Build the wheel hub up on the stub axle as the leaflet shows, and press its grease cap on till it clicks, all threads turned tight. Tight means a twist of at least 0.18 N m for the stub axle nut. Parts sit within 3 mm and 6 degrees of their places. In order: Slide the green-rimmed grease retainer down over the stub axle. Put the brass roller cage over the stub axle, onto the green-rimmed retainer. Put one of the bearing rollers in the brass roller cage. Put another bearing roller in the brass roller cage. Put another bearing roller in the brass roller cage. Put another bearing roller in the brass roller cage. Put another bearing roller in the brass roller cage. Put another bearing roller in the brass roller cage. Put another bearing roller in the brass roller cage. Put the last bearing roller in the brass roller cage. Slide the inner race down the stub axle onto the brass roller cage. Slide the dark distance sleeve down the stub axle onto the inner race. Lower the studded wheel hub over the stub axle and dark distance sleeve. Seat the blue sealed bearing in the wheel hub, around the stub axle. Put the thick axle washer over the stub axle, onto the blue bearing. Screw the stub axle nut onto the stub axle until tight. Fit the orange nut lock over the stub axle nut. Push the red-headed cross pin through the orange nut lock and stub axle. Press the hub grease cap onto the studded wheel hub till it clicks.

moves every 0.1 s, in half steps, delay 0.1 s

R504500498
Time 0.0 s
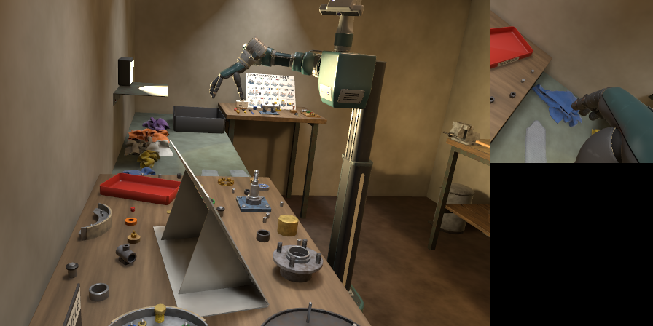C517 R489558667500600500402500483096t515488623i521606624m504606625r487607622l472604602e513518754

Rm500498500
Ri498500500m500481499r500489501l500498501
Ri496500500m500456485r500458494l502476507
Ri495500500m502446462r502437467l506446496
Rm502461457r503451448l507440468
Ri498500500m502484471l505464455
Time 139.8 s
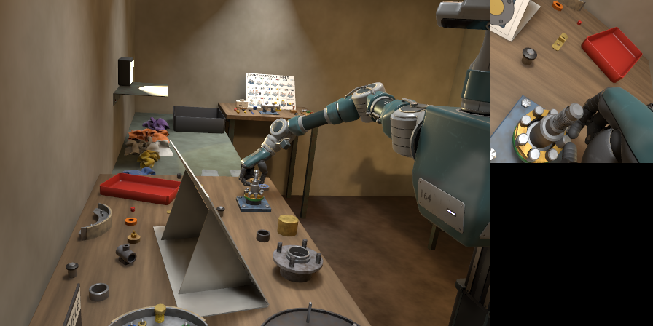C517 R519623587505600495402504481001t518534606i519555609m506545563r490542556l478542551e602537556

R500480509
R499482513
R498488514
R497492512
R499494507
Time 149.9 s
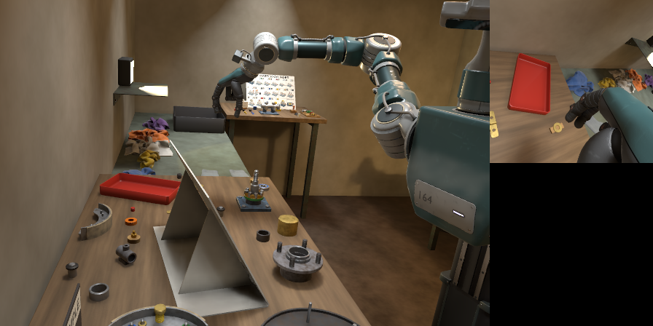C517 R491554559499600500418499557056t515511625i523582626m506582625r490540566l479539560e595502546

B501488583
B501488585
B501487586
B501487586
B501488585
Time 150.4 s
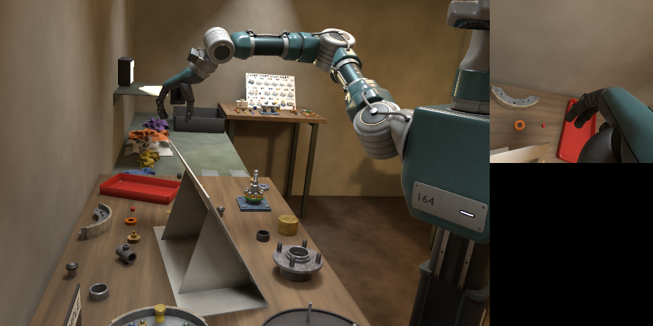C517 R458554520499600500405499531056t515511625i523582626m506582625r490540566l479539560e562502538

B501488582
B501488578
B501489574
B501490569
B501491562
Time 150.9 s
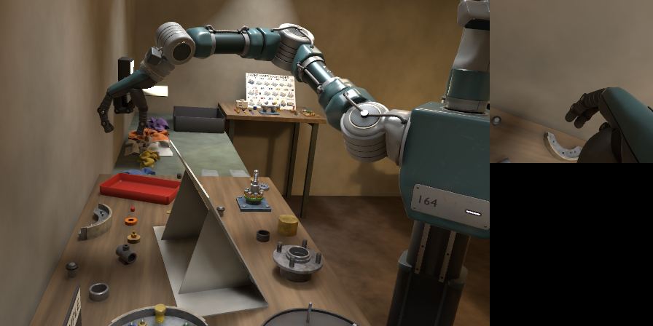C517 R437554475499600500400499502056t515511625i523582626m506582625r490540566l479539560e532502522

B501492554
B500494545
B500495537
B500496528
B500497518
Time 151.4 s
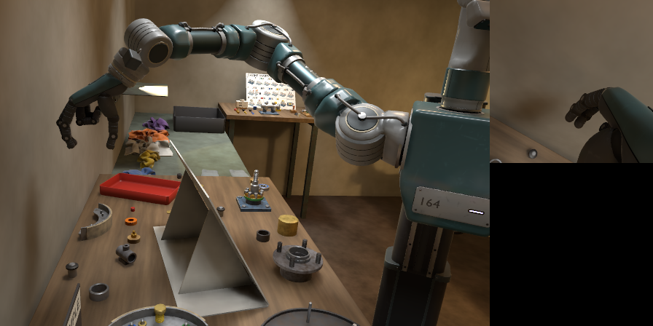C517 R432554443499600500401499484056t515511625i523582626m506582625r490540566l479539560e516502507

hold
hold
hold
hold
hold
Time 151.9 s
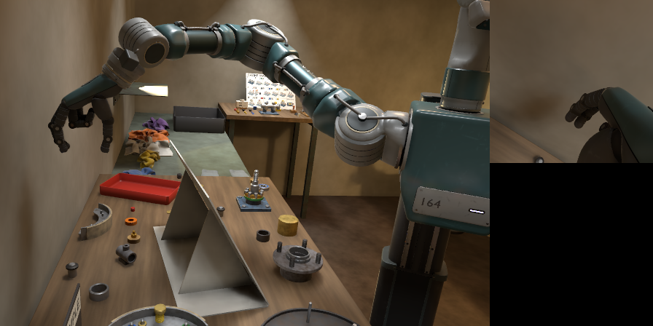C517 R432554438499600500402499481056t515511625i523582626m506582625r490540566l479539560e514502504

hold
R504526500500512500500
R508556503500526500500
R511584504500540500500
R511598504500548500500
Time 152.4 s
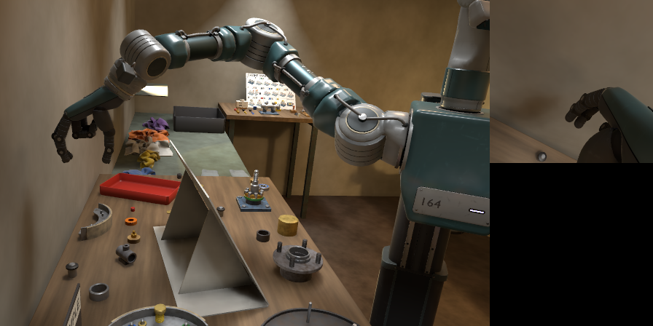C517 R432561439499600500400499492056t515511625i523582626m506582625r490540566l479539560e513502504

R513610505500554500500
R514616507500556500500
R514618507500556500500
R514618507500556500500
R511614506500556500500
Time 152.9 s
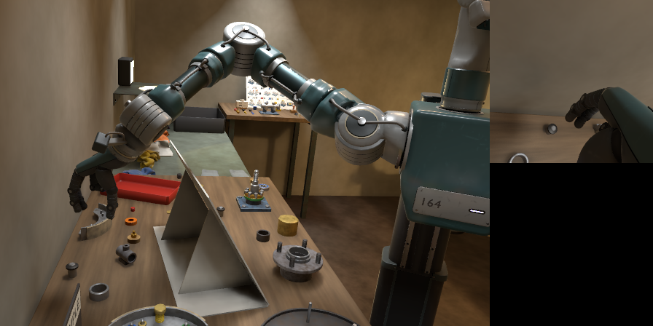C517 R435590440499600500408499539056t515511625i523582626m506582625r490540566l479539560e503505495

R512610508500554500500
R511598506500550500500
R511584506500542500500
R508568503500530500500
R505552502500518500500
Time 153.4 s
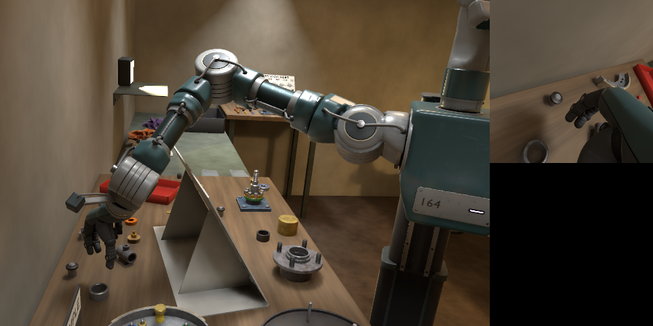C517 R437616442499600500432499574056t515511625i523582626m506582625r490540566l479539560e491521485

R503530503
hold
R503498501
R504496498500500500500
hold
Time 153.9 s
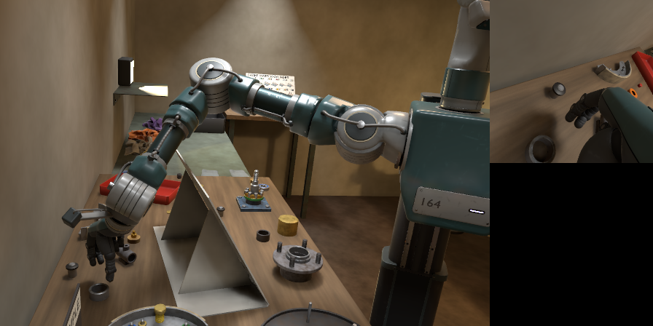C517 R438622442499600500436499577056t515511625i523582626m506582625r490540566l479539560e489526482

hold
hold
hold
R501498502
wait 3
R500510496
R500524489
R498532486
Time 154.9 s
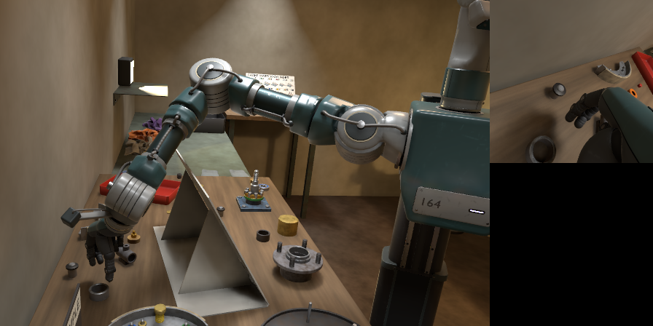C517 R437622442499600500436499577056t515511625i523582626m506582625r490540566l479539560e489526482

R499530487
R500524491
R501520497
R502518499
R503514501
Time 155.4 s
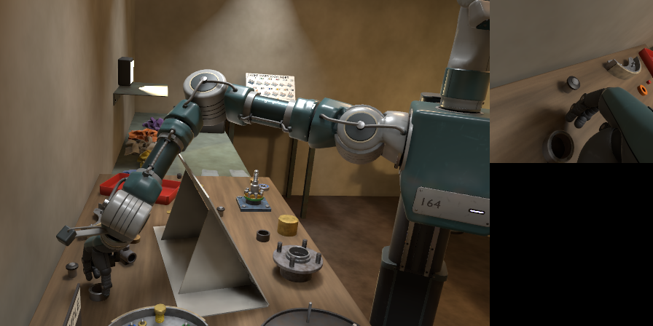C517 R436629439500600501436499577056t515511625i523582626m506582625r490540566l479539560e487532479

R503508501
hold
hold
Rt500502500i500498500m500497500
Rt500508500i500492500m500492500
Rt500511500i500488500m500488500
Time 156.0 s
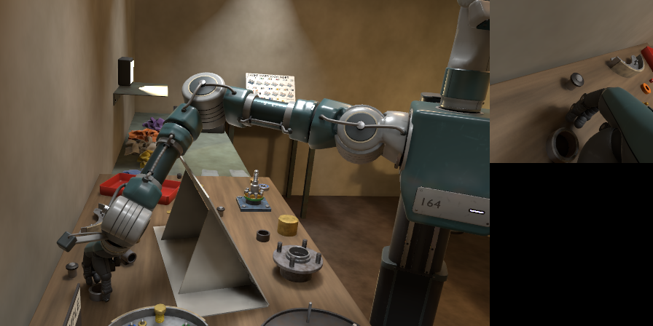C517 R437632439500600501436499577055t515511625i523582626m506582625r490540566l479539560e486534478

Rt500511500i500489500m500490500
Rt500502499i500499499m500499499
Rt501507498i500497499m500498499r500500498l500500498
Rt501513497i499495498m500496498r500500497l501500497
Rt501513498i499493499m500494499r500500497
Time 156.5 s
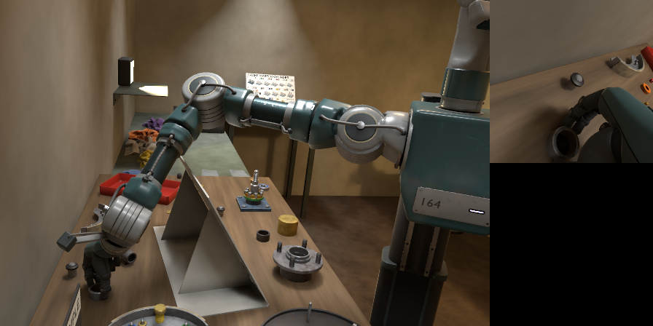C517 R436632439500600501436499577037t515521624i524573625m506572625r490540566l478539559e486534478

Ri499492499m500493499r500500497l501501497
Rt501512498r500500497
Rt501513497m500493498r500500497l500500498
Rm500494498r500500497l500500498
hold
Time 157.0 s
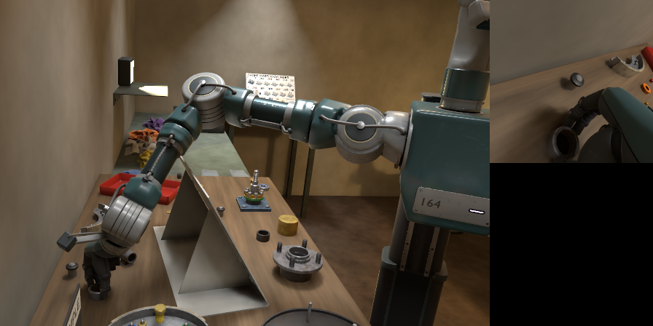C517 R437632439500600501436499577034t515522624i523572625m506570625r490540561l479540555e486534478

R503494501r500501497l500501498
R503480501
R504460498
R508434494500494500500r500501499l500501499
R514418487500484500500
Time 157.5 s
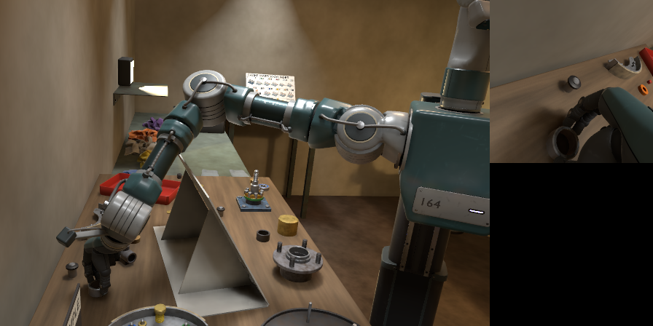C517 R436628439499600501436499577034t515522624i523572625m506570625r490541557l478541552e487532479

R526418471501468502500
R540428451500452500500r499501499l500500499
R544434441500442500500
R543436439500440500500
R541432435500440500500
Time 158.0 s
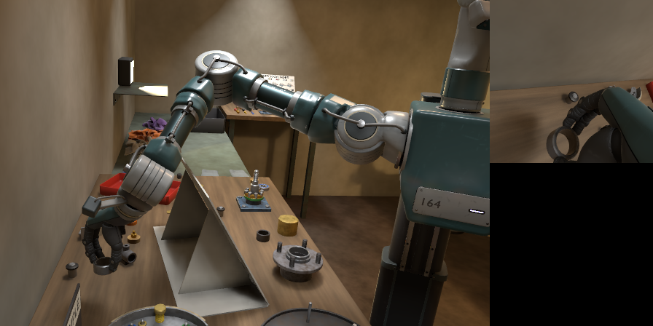C517 R443609430499600501415499553034t515522624i523572625m506571625r490542556l478542551e491520485

R540426429500440500500
R536420424500440500500
R529416419497442499500e507498510
R520412414497442499500e499508503
R513412413500440500500e491518495
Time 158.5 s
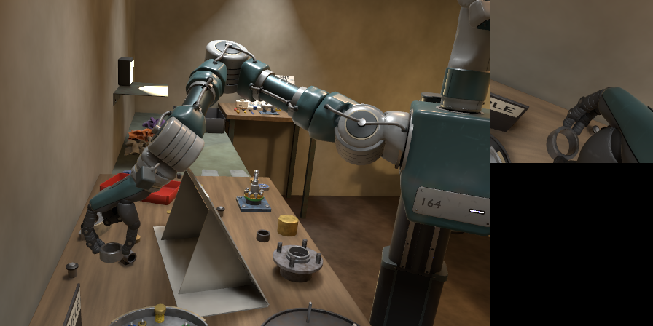C517 R452590411499600500400499503034t515522624i523572625m506571625r490542556l478542551e495515488

R501414414500440500500e483530488
R491418416498442501500e477542478
R483426424498448501500e472550467
R483436433501454502500e469556457
R484448446501462502500e472558453
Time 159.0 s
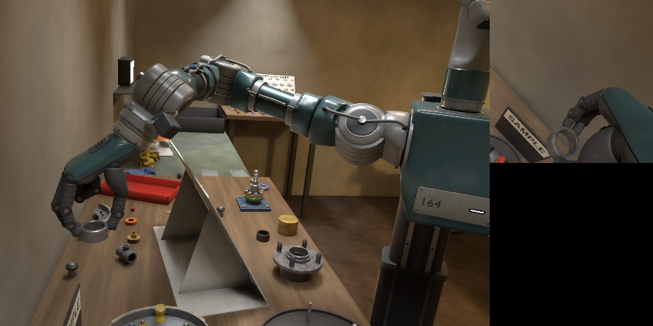C517 R451569389500600500411500454034t515522624i523572625m506571625r490542556l478542551e490524483

R490462458498472501500e477558460
R496480477498484501500e489536476
R501490493
hold
hold
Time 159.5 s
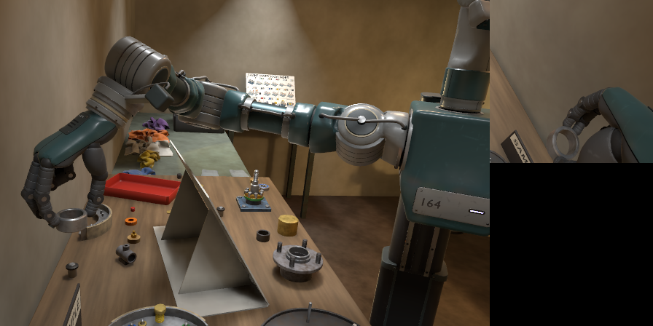C517 R448561380500600500423499436034t515522624i523572625m506571625r490542556l478542551e485536475

hold
hold
B500500498
B499499493
B497498485
Rt500513498m500493498r500501500 B495497477
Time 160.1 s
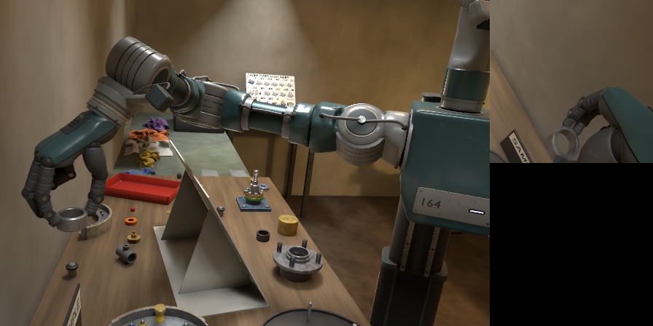C517 R448561381499600500422499437034t515522624i523572625m506571625r490542556l478542551e485535476

B493496469
B491496462
B489495455
B488494448
B487493441
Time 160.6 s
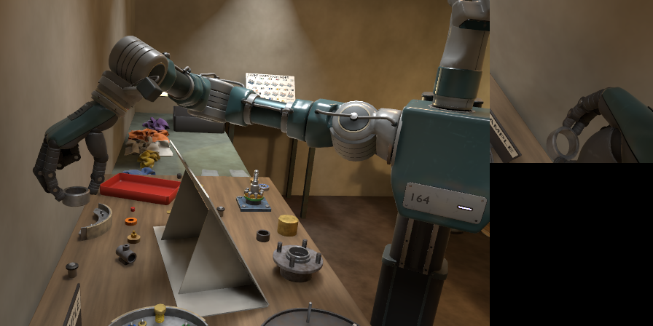C517 R441561405499600500416499446034t515521624i523571625m506570625r490543556l478542551e489535494

B486493436
B485492431
B484492426
B483491421
B481491418
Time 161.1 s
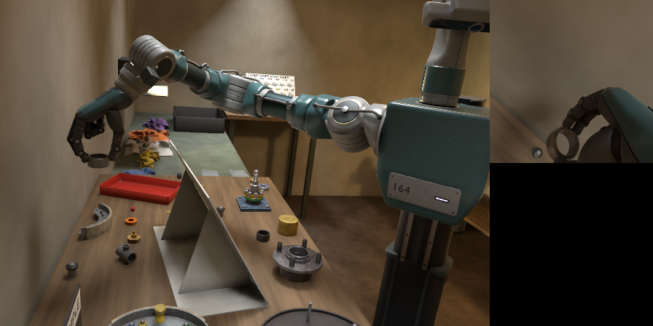C517 R434561453499600500405499467034t515521624i523571625m506570625r490543556l478542551e502535530

B481491416
B480491414
B480491412
B480490411
B481490411
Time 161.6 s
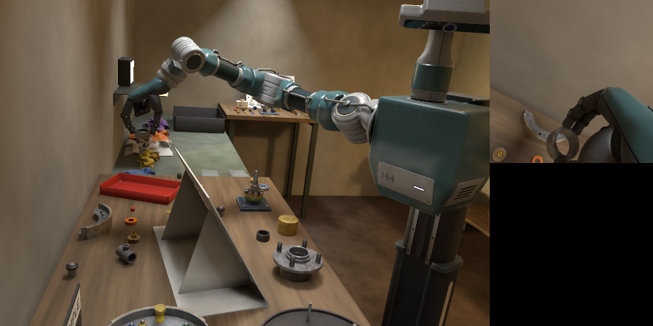C517 R443561517499600500400499497034t515521624i523571625m506570625r490543556l478542551e530535569

B481490412
B481491414
B481491416
B482491419
B482492423
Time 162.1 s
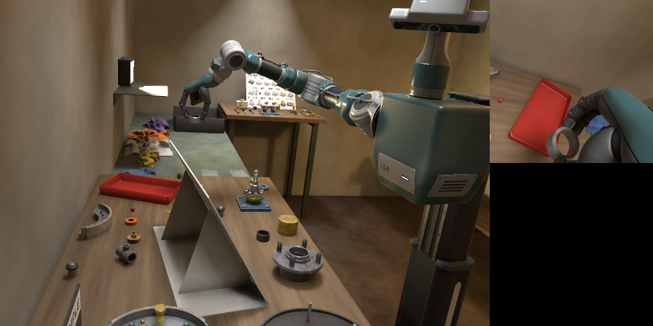C517 R472561576499600500404499528034t515521624i523571625m506570625r490543556l478542551e570535599

B483492427
B485493432
B487493438
B488494444
B489494450
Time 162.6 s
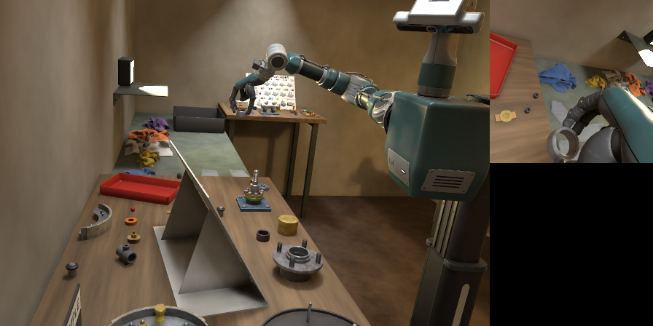C517 R508561616499600500414499552034t515521624i523571625m506570625r490543556l478542551e609536613

B490495457
Rt502513497m499493497 B492495464
B494496472
B496497479
B497499488
